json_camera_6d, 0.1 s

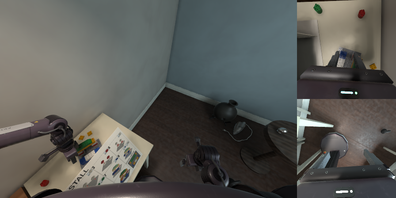R 248 371 588, 0 67 75, 100 -1 1, 110. L -446 344 601, -19 81 56, -77 -48 43, 45. Base. Camera 802, 0 -67 -75
{"right": {"position": [0.248, 0.371, 0.588], "rotation": [-0.018, -0.745, 0.667, 1.000, -0.013, 0.012], "gripper": 0.110}, "left": {"position": [-0.446, 0.344, 0.601], "rotation": [-0.610, 0.350, -0.710, -0.769, -0.476, 0.426], "gripper": 0.045}, "base": [0.000, 0.000, 0.000]}

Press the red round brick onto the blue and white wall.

{"right": {"position": [0.248, 0.371, 0.588], "rotation": [-0.018, -0.746, 0.666, 1.000, -0.013, 0.013], "gripper": 0.110}, "left": {"position": [-0.494, 0.375, 0.588], "rotation": [-0.554, 0.452, -0.699, -0.823, -0.426, 0.376], "gripper": 0.045}, "base": [0.000, 0.000, 0.000]}
